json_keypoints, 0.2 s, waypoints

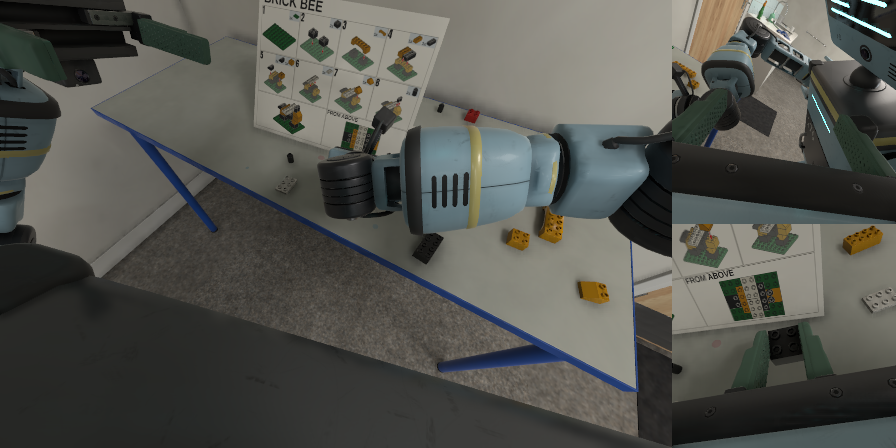R 594 50 96, 84 -4 -54, -6 -100 -1, 30. L 377 223 360, -16 -98 -7, -94 13 33, 110. Base. Camera 210 18 451, 52 14 -84, 26 -97 0
{"right": {"points": [493.2, 55.3, 160.7, 595.5, 75.1, 96.2, 592.6, 25.0, 95.7]}, "left": {"points": [395.9, 341.3, 368.7, 315.8, 231.6, 381.8, 437.4, 214.7, 339.1]}, "base": [0.0, 0.0, 0.000]}

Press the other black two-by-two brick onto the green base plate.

{"right": {"points": [509.3, 8.1, 168.3, 611.0, 8.9, 103.9, 609.1, -11.3, 103.9]}, "left": {"points": [396.0, 341.2, 368.9, 315.8, 231.5, 382.1, 437.4, 214.6, 339.3]}}
